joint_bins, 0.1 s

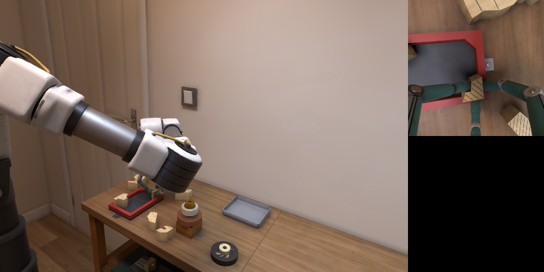R joints 52 38 -70 100 -123 77 -97, 497 -59 840, 16 15 -98, 89 -44 8, 17, tips 0 -16 199, 13 8 199, -13 7 199. Torso joints 448. Base. Camera -67 -821 1394, 70 64 -31, 68 -73 4

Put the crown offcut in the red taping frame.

128 128 128 128 128 128 128 4 128 128 128 128 128 128 128 128 128 128 128 128 128
